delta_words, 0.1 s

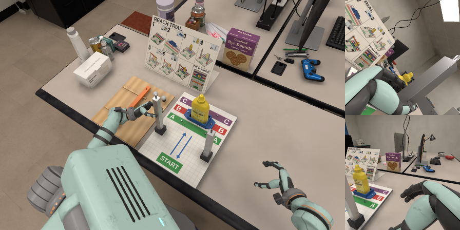R 261 741 212, -58 72 38, 55 -1 84, 68, tips 13 -1 104, 18 79 105, 4 80 106. L -109 793 503, 80 -21 -55, -57 -1 -82, 20, tips 13 -21 105, 18 -54 105, 3 -54 105. Base. Camera 975, -5 85 52, 100 6 0

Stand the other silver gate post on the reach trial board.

R tipaway 0 open 1t500499500m500500500 L left 4 down 4 near 1 tipright 1 close 15t500483495i500509497m500509496 B500500500
